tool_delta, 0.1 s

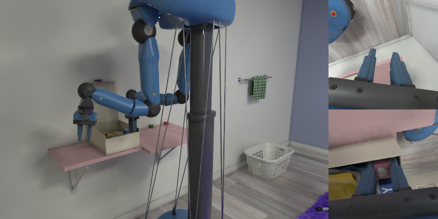R -213 439 1470, -1 100 -2, 61 -1 -79, 29. L -374 345 1028, -16 98 10, -98 -15 -13, 30. Base. Camera 556, 0 21 98, 100 1 0

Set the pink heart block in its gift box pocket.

R500501500500500500515 L500500500 B500500500
